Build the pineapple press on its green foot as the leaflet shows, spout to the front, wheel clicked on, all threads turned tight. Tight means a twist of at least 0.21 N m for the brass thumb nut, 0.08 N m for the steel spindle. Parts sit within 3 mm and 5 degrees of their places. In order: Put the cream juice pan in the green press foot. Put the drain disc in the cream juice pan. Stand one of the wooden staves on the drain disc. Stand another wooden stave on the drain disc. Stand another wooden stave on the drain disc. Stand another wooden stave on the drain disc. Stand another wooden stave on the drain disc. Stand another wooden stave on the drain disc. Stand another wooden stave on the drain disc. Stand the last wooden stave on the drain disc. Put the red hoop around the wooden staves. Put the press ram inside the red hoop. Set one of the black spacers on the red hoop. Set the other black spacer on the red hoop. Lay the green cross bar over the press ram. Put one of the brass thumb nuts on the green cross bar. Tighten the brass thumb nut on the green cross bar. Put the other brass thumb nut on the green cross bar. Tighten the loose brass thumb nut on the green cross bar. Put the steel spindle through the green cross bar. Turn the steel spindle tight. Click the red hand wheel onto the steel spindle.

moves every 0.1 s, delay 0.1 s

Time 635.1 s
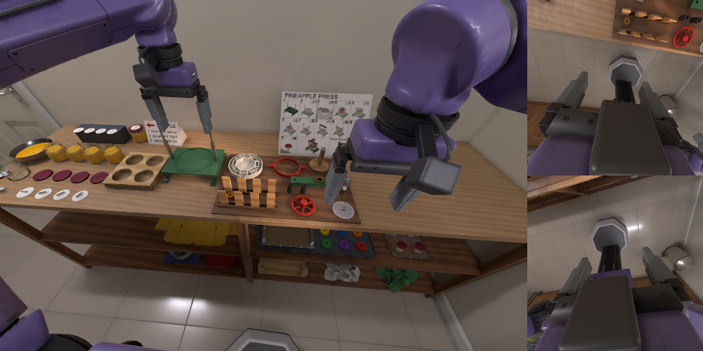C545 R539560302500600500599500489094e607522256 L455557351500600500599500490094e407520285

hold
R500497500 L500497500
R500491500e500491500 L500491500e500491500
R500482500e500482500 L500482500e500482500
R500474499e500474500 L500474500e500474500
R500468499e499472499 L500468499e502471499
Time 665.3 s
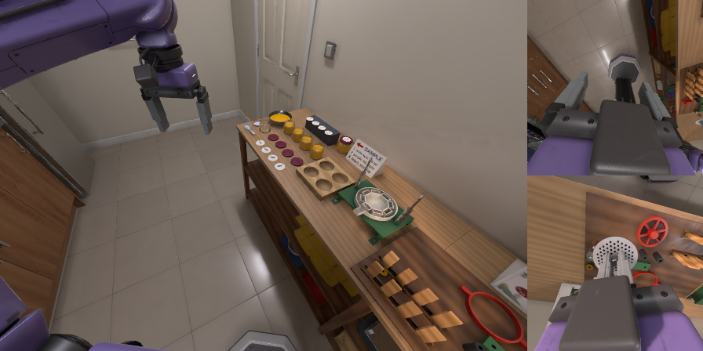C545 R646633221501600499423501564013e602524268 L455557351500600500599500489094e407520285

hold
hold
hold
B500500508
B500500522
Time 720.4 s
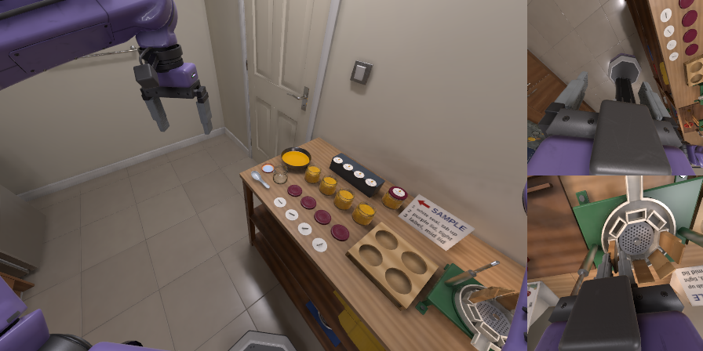C545 R665644268500600499443501582016e597543289 L455557351500600500599500489094e407520285

R500460496500494500500e486482498
R500444492500488500500e483475494
R500436485500479500500e484469488
R501438478500472500500e488469484
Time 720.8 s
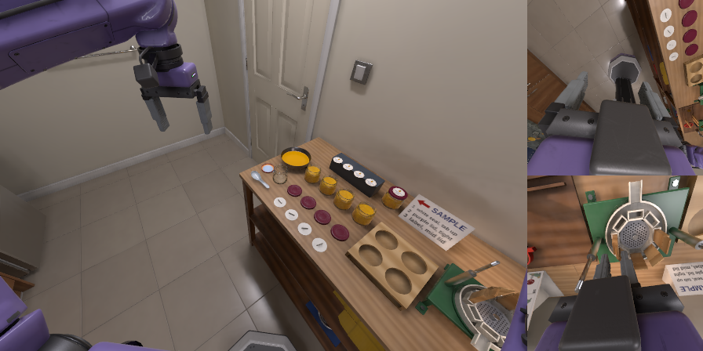C545 R665627265500600499434501575022e592535287 L455557351500600500599500489094e407520285

R502448466500469500500e495473481
R504462455500470500500e504478479
R504485443500470501500e516486476
R505505434500469501500e527494474
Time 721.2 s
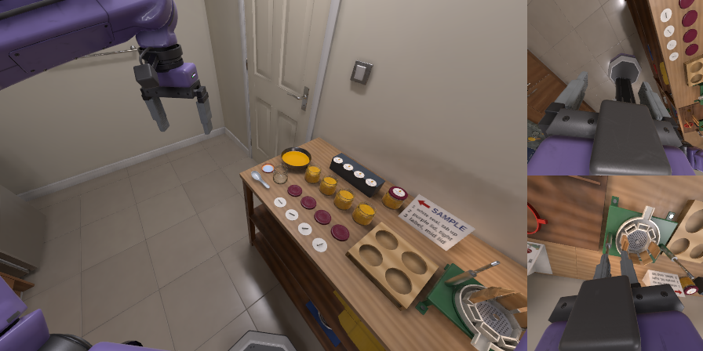C545 R666612254501600500413501550022e591528282 L455557351500600500599500489094e407520285

R505524429499465501500
R506533428499462500500
R506539428500460500500
R505541428500459500500
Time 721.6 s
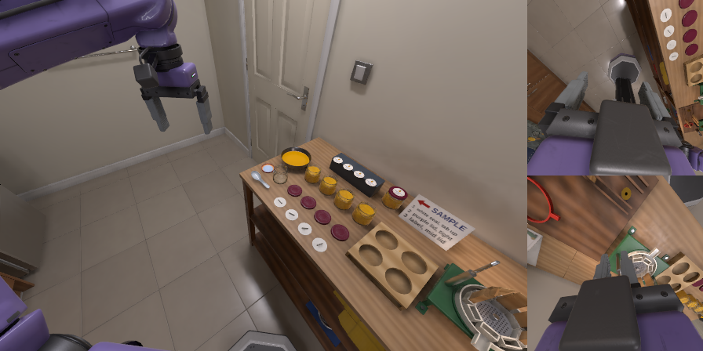C545 R667620230500600500400500510022e602527272 L455557351500600500599500489094e407520285

R505542428500459499500e542517454
R505542430499460499500
R505541439499465499500
R504540451499472500500
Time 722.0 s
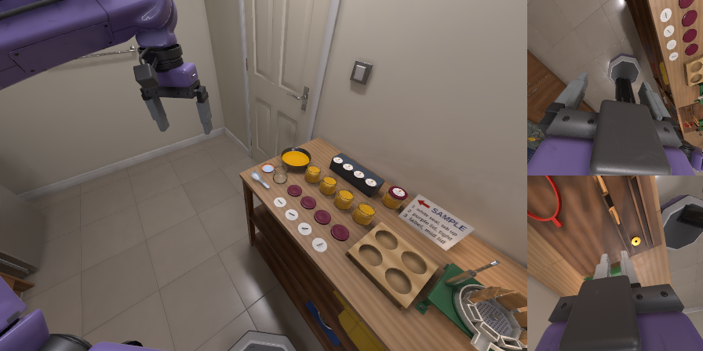C545 R669634205500600501407500462022e617532255 L455557351500600500599500489094e407520285

R502534469499483500500
R501527484
R501515494
hold
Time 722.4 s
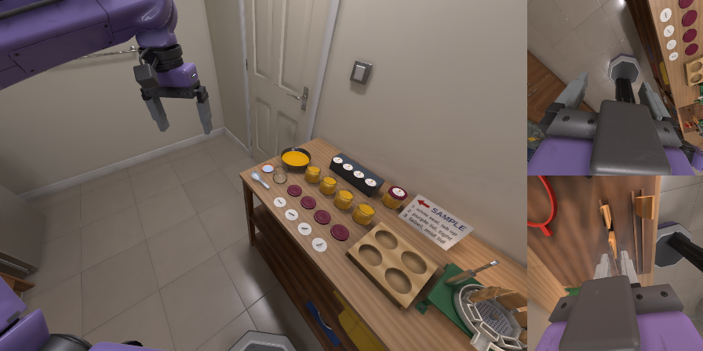C545 R670646195499600500417500444022e624540245 L455557351500600500599500489094e407520285

hold
R500500500500500499500
hold
hold
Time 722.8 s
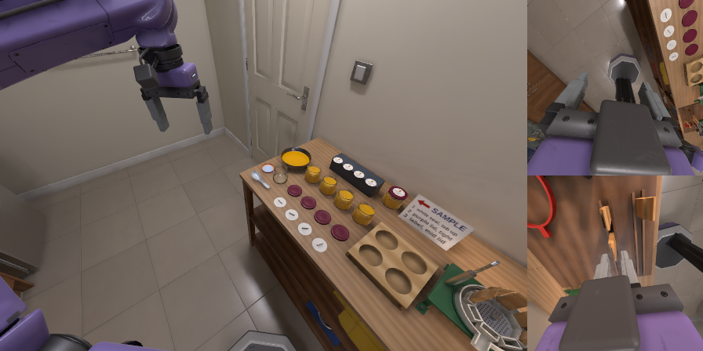C545 R670647194500600500417500444022e625540244 L455557351500600500599500489094e407520285

hold
hold
R502508500500502500500
R503516499500503501500
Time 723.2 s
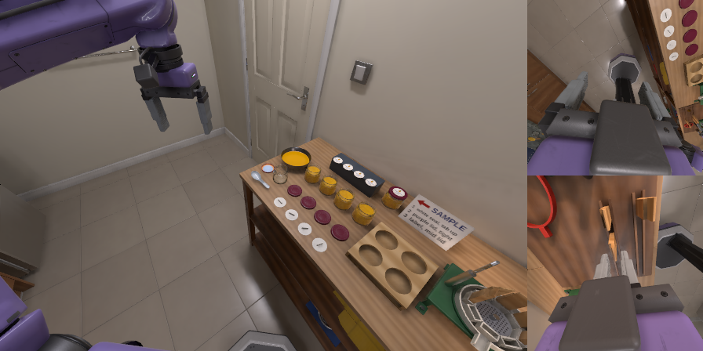C545 R670647194501600500417500445022e625541244 L455557351500600500599500489094e407520285

R503522499500503501500
R502522499
R501515500
R499507500
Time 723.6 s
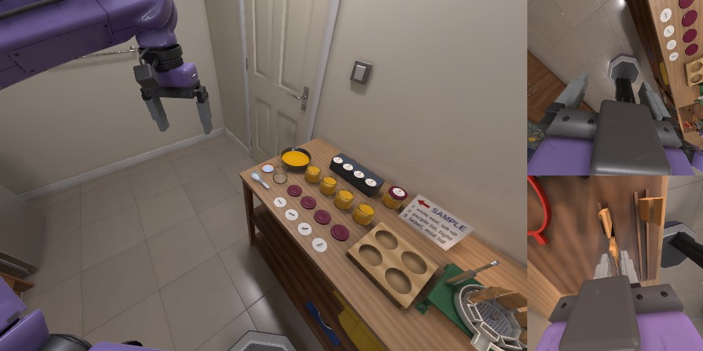C545 R671654194499600500415499447022e627544242 L455557351500600500599500489094e407520285

hold
R499499500500500500478
hold
hold
